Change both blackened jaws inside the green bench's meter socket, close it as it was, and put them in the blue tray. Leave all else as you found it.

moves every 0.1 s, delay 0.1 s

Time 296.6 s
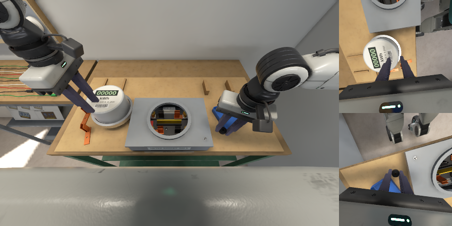C558 R551607293500600499411500546026e623529274 L433582307500600500501500400034e373525263 E500557

R500527500
R500518500
R500509500500500500513
R500503500
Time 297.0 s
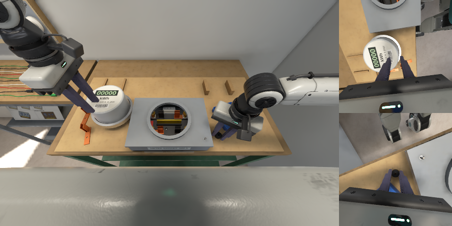C558 R551617293500600500413500549026e622533275 L433582307500600500501500400034e373525263 E500557

hold
hold
hold
hold
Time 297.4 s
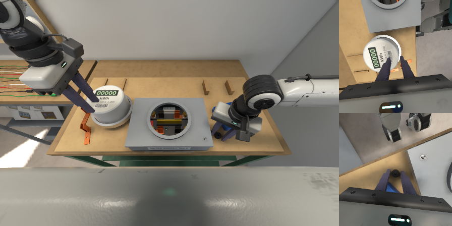C558 R551617293500600500413500549039e622533275 L433582307500600500501500400034e373525263 E500557

hold
hold
R500495500
R500488500
R500479500e502489497
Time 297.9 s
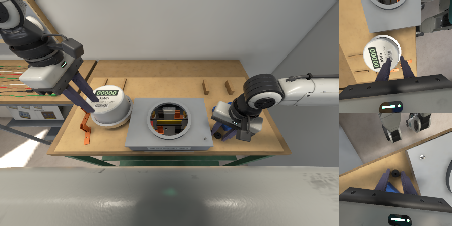C558 R551615293500600500413500549039e622532275 L433582307500600500501500400034e373525263 E500557

R500472500e503485496
R500468500e502484496
R499466500500500500509
R495469501500503500500
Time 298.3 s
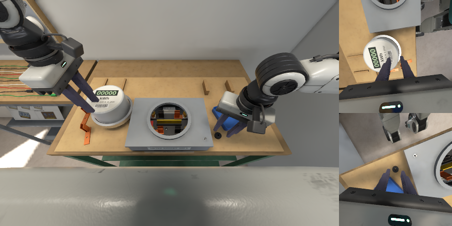C558 R551601293500600500413500549039e623526273 L433582307500600500501500400034e373525263 E500557

R488473503499507500540
R475480506499514500540
R463488508500521500540
R455494510500526500540e460485535
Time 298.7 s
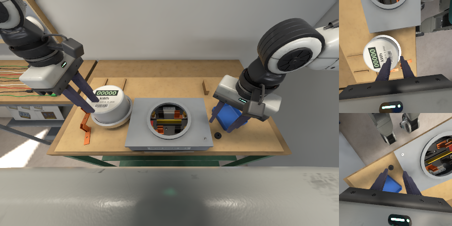C558 R541592296500600500424500566076e614520282 L433582307500600500501500400034e373525263 E500557

R451498511500529500529e456486534
R449500512500530501500e452490531
R449500512500530501500e452492526
R450502511500530501500
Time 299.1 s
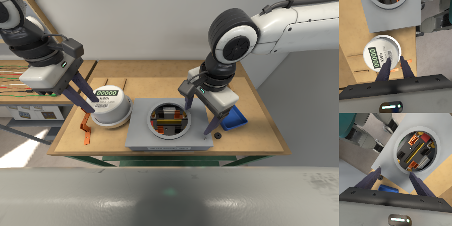C558 R519592300500600500460500592105e593515295 L433582307500600500501500400034e373525263 E500557

R452504511500528501500
R460509509500523501500
R470514507501518501500
R483517504501511501500
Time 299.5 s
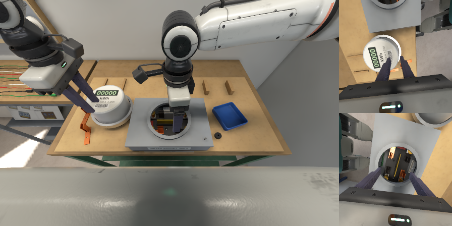C558 R501595304500600500495500600105e575516301 L433582307500600500501500400034e373525263 E500557

R493518502
R498514501500501500500
R500508501500501500523
R501503500e502497499
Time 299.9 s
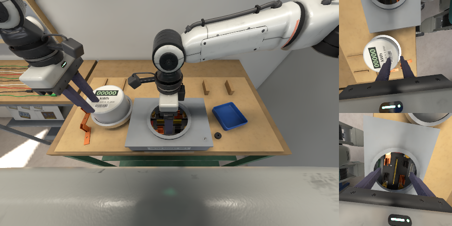C558 R499601305500600500499500600105e573519303 L433582307500600500501500400034e373525263 E500557

Re501496499
hold
hold
hold
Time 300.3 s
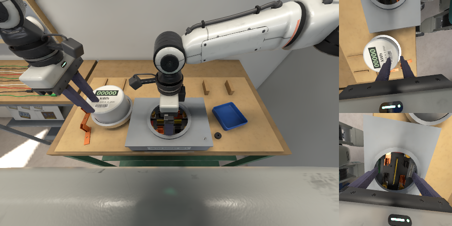C558 R500601304500600500499500600125e573518302 L433582307500600500501500400034e373525263 E500557

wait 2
R500496501
R500491501
R499482503
R499477507
R500480519
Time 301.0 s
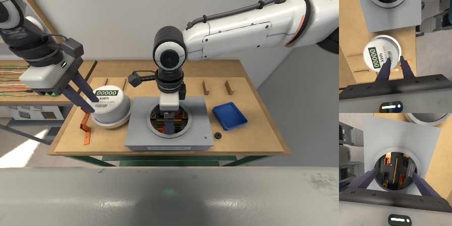C558 R499597305500600500499500600125e574516302 L433582307500600500501500400034e373525263 E500557

R500487530
R500494541
R500498548e490505503
R500501551e486505503
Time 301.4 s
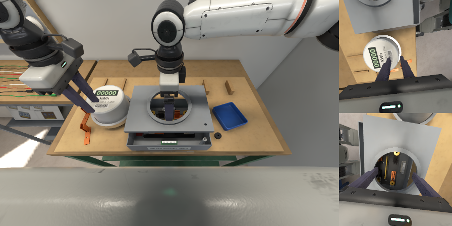C558 R499593320500600499499501600125e571518302 L433582307500600500501500400034e373525263 E500557

R499502551e483506503
R499502551
R500502551
R500503550
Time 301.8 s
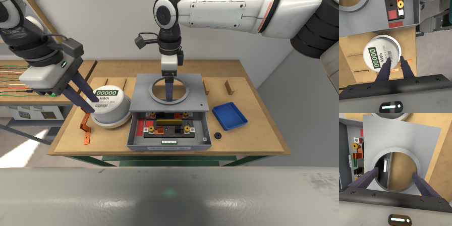C558 R499594342500600499499501600125e562522304 L433582307500600500501500400034e373525263 E500557

R500506547
R499514536
R499522523
R499530512
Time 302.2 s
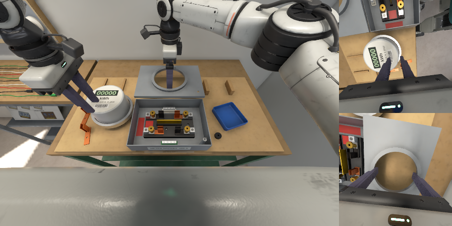C558 R499601360500600499499501600125e548530304 L433582307500600500501500400034e373525263 E500557

R499534505
R499531501
R500523500e498508500
R500513500
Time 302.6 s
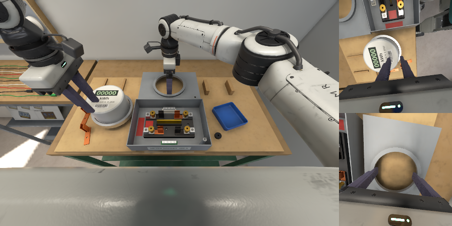C558 R499615361500600500499500600125e546537303 L433582307500600500501500400034e373525263 E500557

R500505500501500500490
R499501500500500500490
R499502500500500500490
hold
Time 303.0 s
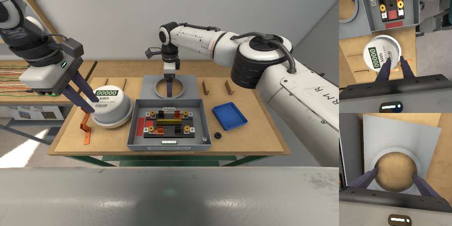C558 R499616362500600500499500600124e545538303 L433582307500600500501500400034e373525263 E500557

R500501500500500500490
hold
hold
hold
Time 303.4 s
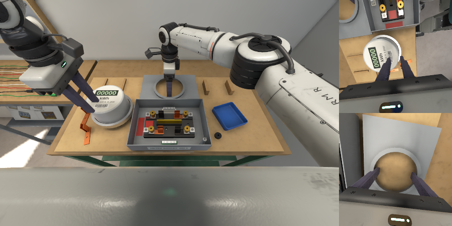C558 R499617362500600500499500600105e545538303 L433582307500600500501500400034e373525263 E500557

hold
hold
R500494500
R500487500
R500478500
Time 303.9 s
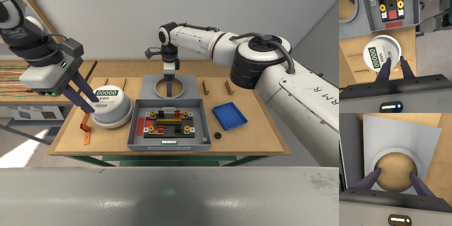C558 R499614362500600500499500600105e545537303 L433582307500600500501500400034e373525263 E500557

R500471498500501500460
R502468493500509500460
R504469487500518500460
R506475478500530500460e530477501
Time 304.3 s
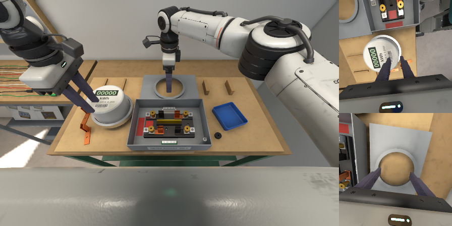C558 R499603360500600500508500600092e552529304 L433582307500600500501500400034e373525263 E500557

R508482469500540500460e536477499
R510490463499546500467e536481497
R511496460499548501500e534484496
R511499459499549501500e530486495
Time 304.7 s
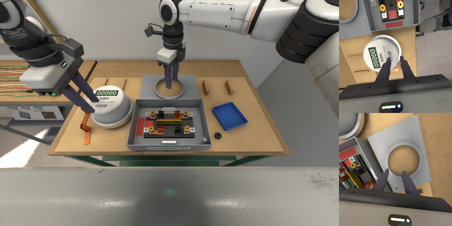C558 R504596344500600501570499571032e567520303 L433582307500600500501500400034e373525263 E500557

R511500458499549500500e526486493
R511501458499549500500e523486492
R511501459499549501500e520486492
R511500459499548501500e518485491
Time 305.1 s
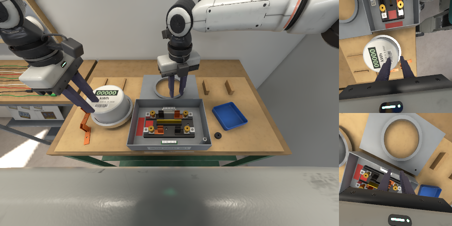C558 R508596328500600502599500515032e578513300 L433582307500600500501500400034e373525263 E500557

R511500459498548501500e516486491
R510500459498549500500e514486491
R510501459499549500500e511484490
R510501460499546500500e510484490
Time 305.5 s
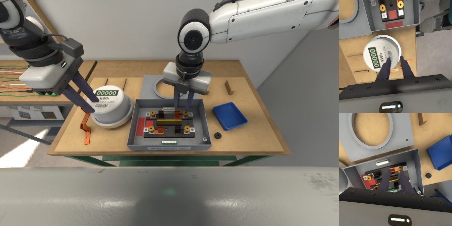C558 R514596308500600501579500438032e584506296 L433582307500600500501500400034e373525263 E500557

R510501464499542500500e508485491
R507502474499532500500e505491494
R504503485499520500500e502495496
R501503493499509500500
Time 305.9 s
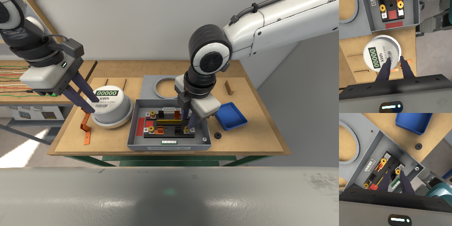C558 R517597297500600500544500410032e587502293 L433582307500600500501500400034e373525263 E500557

hold
R500502500
hold
R500501500
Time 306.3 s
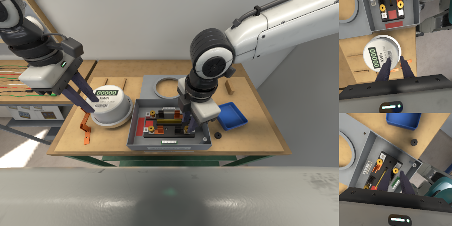C558 R517597296500600500539500408032e587502293 L433582307500600500501500400034e373525263 E500557

hold
hold
R500504500
R500509499
R500514499
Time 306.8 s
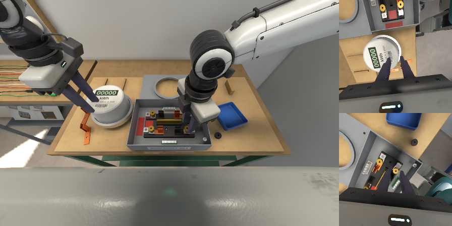C558 R517599296500600500540500408032e586502293 L433582307500600500501500400034e373525263 E500557

R499516500
R500513500
R500507500501500501468
R500503500
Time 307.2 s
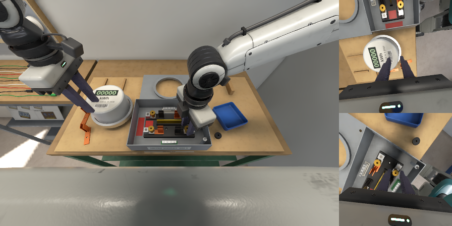C558 R517604295500600500540500408032e585505295 L433582307500600500501500400034e373525263 E500557

R500501500500500500500
hold
R500500500500496500500
R500500500500476500500
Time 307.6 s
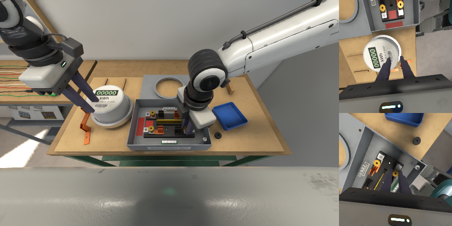C558 R517605295500600500540500408020e585505295 L433582307500600500501500400034e373525263 E500557

R500500500500454500500e502506502
R500500500500443500500
R500500500500442500500
R500500500500442499500e502507502
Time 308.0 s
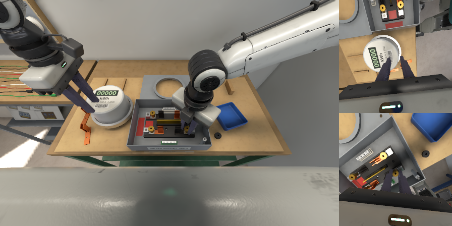C558 R517605295500600500593500463020e587509296 L433583307500600500501500400034e373525263 E500557

R500500501501441500500
R499500501501441500500e501505501
R499500501501442500500
R499500501501442500500
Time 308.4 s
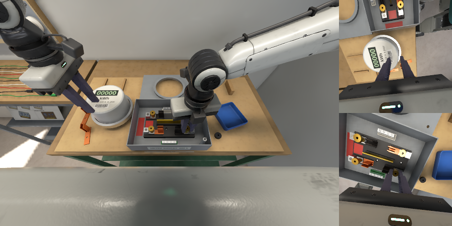C558 R517605295500600500588500548020e588512296 L433582307500600500501500400034e373525263 E500557

R499500500501441500500e501505501
R499500500501441500500
R499500500501444500500
R499500500501459500500
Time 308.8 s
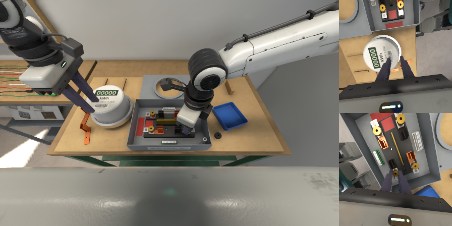C558 R517605295500600499530501595020e589515297 L433582307500600500501500400034e373525263 E500557

R499500500501477500510e500498500
R499500500501490500504
hold
hold
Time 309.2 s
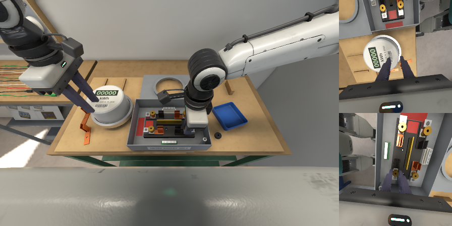C558 R517605295500600500499500600030e589514297 L433582307500600500501500400034e373525263 E500557

R500500500500500500500
hold
R498500499
R491500497
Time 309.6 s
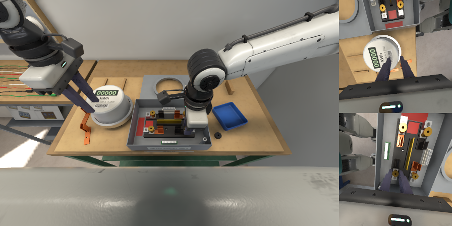C558 R517605295500600500499500600024e588514297 L433582307500600500501500400034e373525263 E500557

R484500496
R487500501
R497500506
R518500507
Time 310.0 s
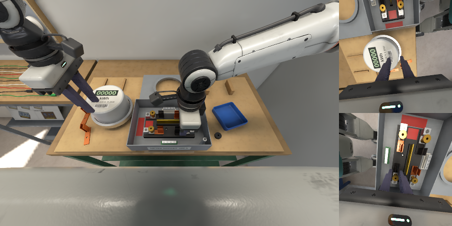C558 R513605295500600500499500600024e584515299 L433582307500600500501500400034e373525263 E500557

R533500502
R528500499
R509500494
R483500493e482494507
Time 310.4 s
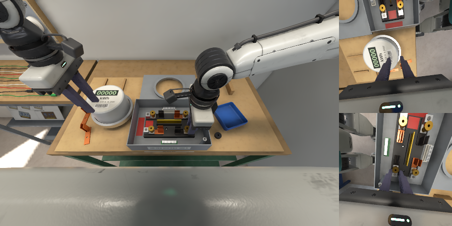C558 R521605295500600500499500600024e593515295 L433582307500600500501500400034e372525263 E500557

R467499498
R473500501
R492500506
R517500507
